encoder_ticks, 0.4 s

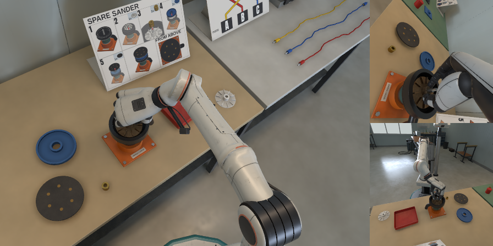R joints -8 11 96 26 70 -131, 621 219 158, 33 5 -94, -8 100 3, 8, tips 22 45 177, 22 86 178, 10 62 94, -14 58 83, -30 58 75. Torso joints 364. Camera 96 302 1093, 45 -25 -86, -24 -96 15
1955,2176,3141,2338,2840,559,8,22,45,177,22,86,178,10,62,94,-14,58,83,-30,58,75,364

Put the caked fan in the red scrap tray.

1955,2166,3093,2299,2892,587,0,22,55,174,24,77,176,10,63,90,-14,60,80,-30,59,73,364
